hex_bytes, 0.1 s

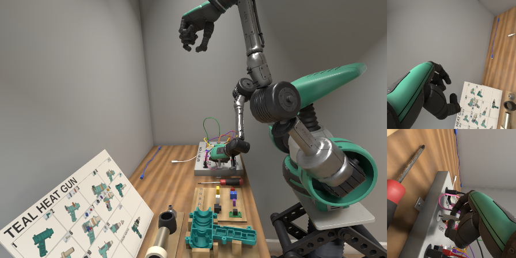R 108 474 1062, 17 68 71, -96 -6 28, 1, tips 17 35 106, 18 57 108, 6 45 63, -10 43 57, -22 42 51. L -4 -33 717, -36 92 -17, 66 13 -74, 13, tips 17 -27 107, 17 -66 107, 6 -44 75, -10 -40 66, -21 -39 59. Base. Camera 536, -1 27 96, 100 5 0

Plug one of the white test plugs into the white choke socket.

8207F3816800800800FE580180F7F28007F37F38008008007F48097F6800800800800800800800800800DEA800800800800800800800800800800800800800800800800800800
